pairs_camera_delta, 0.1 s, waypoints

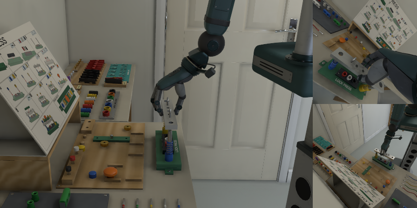R 37 20 1085, -3 93 37, -100 -3 0, 28, tips 14 26 124, 24 68 125, 6 69 125. Base. Camera 558, 3 -93 -37

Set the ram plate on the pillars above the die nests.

position x=+0 y=+6 z=+2 rotation rx=-0.1 ry=+0.6 rz=+0.5 grip=-15 thumb thumb_x=+3 thumb_y=+32 thumb_z=-12 index index_x=-2 index_y=-15 index_z=-5 middle middle_x=+0 middle_y=-14 middle_z=-6 | base forward=+1 left=+0 turn_left=+0.0
